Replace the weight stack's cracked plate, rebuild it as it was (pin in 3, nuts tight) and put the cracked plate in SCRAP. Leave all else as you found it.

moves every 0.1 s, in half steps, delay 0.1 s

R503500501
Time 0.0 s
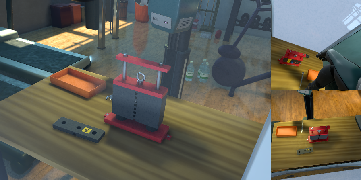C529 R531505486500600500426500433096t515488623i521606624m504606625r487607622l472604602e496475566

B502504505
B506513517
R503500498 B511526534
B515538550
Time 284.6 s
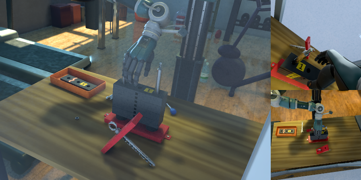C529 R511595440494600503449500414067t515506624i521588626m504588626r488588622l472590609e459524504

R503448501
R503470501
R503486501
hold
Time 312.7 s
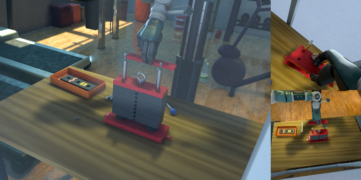C529 R520584456499600501457500409026t515527624i524568626m506568625r490543556l478542551e455520510

R480414446e494442499
R480426449e497450499
R478448454e494468506
R482472464e499484503
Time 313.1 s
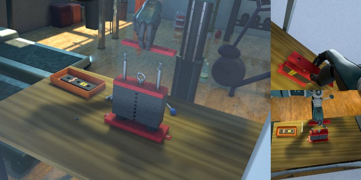C529 R515568445499600501457501410026t515527624i524568626m506568625r490543556l478542551e454508509

R487502475e498502504
R492528484e498518504
R497536492e499522503
R501530497e502514499
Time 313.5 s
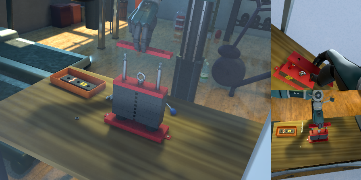C529 R511570440499600501457501410026t515527624i524568626m506568625r490543556l478542551e454508509

R503516501e502506499
R503502501
hold
hold
hold
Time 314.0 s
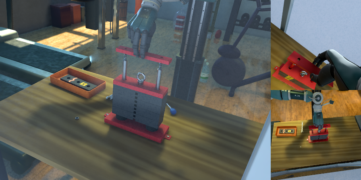C529 R511574440499600501457500410026t515527624i524568626m506568625r490543556l478542551e454510509

hold
R503502501497500499500
R504510502
R502514503497502499500
R503512501
R503512501500500500500
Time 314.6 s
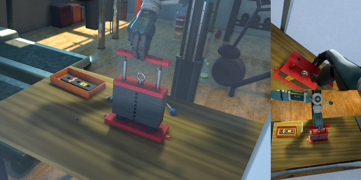C529 R511576440500600499457499410026t515527624i524568626m506568625r490543556l478542551e454511509

R504512500
R503512501
R504512502
hold
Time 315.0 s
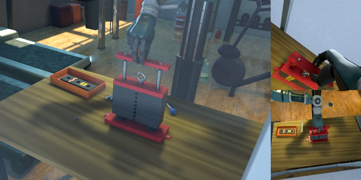C529 R511580439500600499457499410026t515527624i524568626m506568625r490543556l478542551e455514509

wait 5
R504496502
hold
hold
hold
R504500502t501516496i499491498m500492497
Rt500499500i500499500m500499500
Ri500501500m500501500
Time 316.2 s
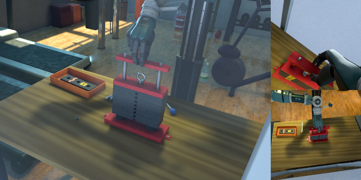C529 R511581440500600499457499410026t515526624i524568626m506568626r490543556l478542551e455514509

Rt500499500i500502500m500501500
Rt500499500i500502500m500502500
R503500501t500498500i500502500m500503500
Rt500492500i500507500m500508500r500499504l500499503
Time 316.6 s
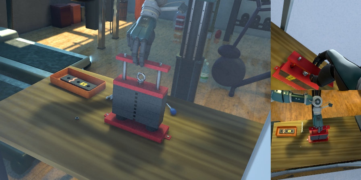C529 R512581440500600499457499410032t515524624i524571626m506570626r490543556l478542551e455514509

Rt500492500
Rr500498507l501498506
Rt500498500l500499503
Rm500500499r500501503l500500503
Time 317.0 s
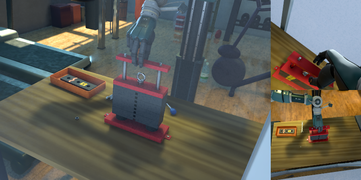C529 R511581440500600499457499410046t515516624i524577626m506578626r490541562l478540555e455514509

Ri500500499r500500502l500500502
R503490501r500500502
R504476502
R506464501498498501500r500500501l501500501
R509460499494492501500r500499501e496474505
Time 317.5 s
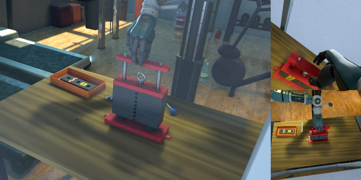C529 R511579440500600499457499410046t515516624i524577625m506577625r490541565l478540558e455513509

R512462497489484505500
R518470498483474506500l500499501
R521478503475464506500
R526486512465452505500
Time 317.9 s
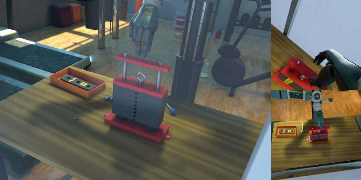C529 R514571439497600491468491406046t515516624i524577625m506577625r490540566l479539559e453509511

R532494520462442503500
R533502526462438500500e474520594
R535514533466434495500e481518597
R537524536471430492500e486520591
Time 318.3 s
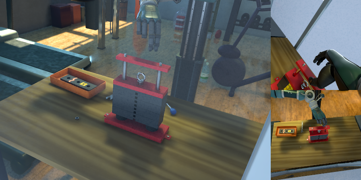C529 R519569441504594466506466406046t515516624i524577625m506578625r490540566l478539560e448513526

R537534540480428491500e491516569
R537544543490426492500e498504530
R538552542500424496500
R540558541507424503500
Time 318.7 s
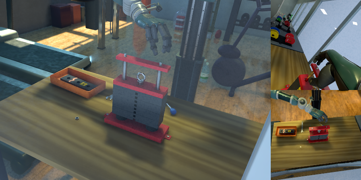C529 R529577451532587463553451431046t515516624i524577625m506578625r490540566l478539560e447515537

R543564539512426511500
R542570537516430521500
R544576536516432530500
R545582533513436536500
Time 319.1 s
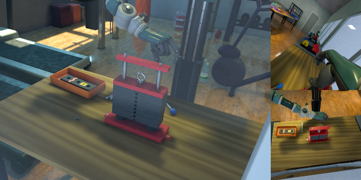C529 R536590459537592486583461461046t515516624i524577625m506578625r490540566l478539560e450508520

R544592529509438541500
R545602526504440545500
R545610519501444542500e634510364
R541614509497452537500
